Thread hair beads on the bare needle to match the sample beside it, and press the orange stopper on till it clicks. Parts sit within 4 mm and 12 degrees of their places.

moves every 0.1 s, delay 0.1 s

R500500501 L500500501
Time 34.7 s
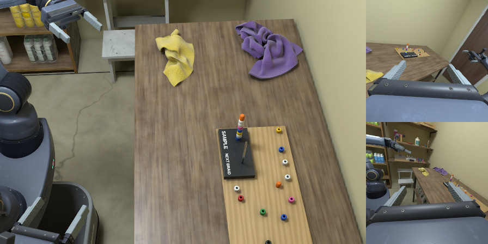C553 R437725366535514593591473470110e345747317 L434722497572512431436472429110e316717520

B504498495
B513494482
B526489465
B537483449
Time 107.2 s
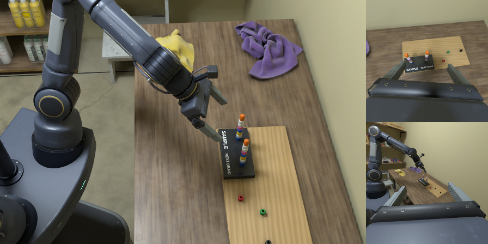C553 R439693318565514575575473440110e336714304 L529736430564576489483500402110e436671488

done
